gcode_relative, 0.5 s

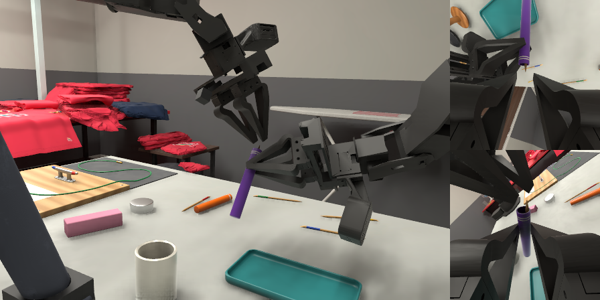R 291 -44 136, -16 95 -27, 82 -2 -57, 14. L 318 -33 182, 25 -46 -85, 50 82 -29, 22. Camera -141 -219 256, 87 45 -20, 47 -88 3

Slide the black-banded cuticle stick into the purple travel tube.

T1 G91 G1 X-2.6 Y-2.4 Z1.1 A0.1 B0.0 C0.2 S9.7
T2 G91 G1 X1.9 Y8.6 Z30.0 A-0.7 B1.6 C1.8 S22.3
